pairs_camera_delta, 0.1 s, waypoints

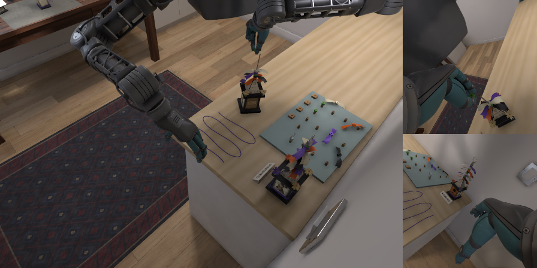R -48 33 733, -1 62 78, 90 34 -26, 96, tips 15 -12 123, 21 106 124, 4 106 125, -13 107 122. L 197 -307 907, 1 62 78, 9 78 -62, 6, tips 15 -34 124, 24 -55 126, 6 -56 126, -10 -40 64. Base. Camera 1612, 1 -62 -79

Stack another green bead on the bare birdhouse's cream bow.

R: position x=+1 y=-1 z=+0 thumb thumb_x=+0 thumb_y=+0 thumb_z=+0 ring ring_x=+0 ring_y=+0 ring_z=+0 | L: position x=+14 y=+5 z=+0 rotation rx=+0.2 ry=+0.0 rz=-0.2 grip=-6 thumb thumb_x=+0 thumb_y=-2 thumb_z=+0 index index_x=-1 index_y=+2 index_z=-1 middle middle_x=+1 middle_y=+1 middle_z=+0 ring ring_x=+0 ring_y=+0 ring_z=+1 | base forward=+0 left=+0 turn_left=+0.0
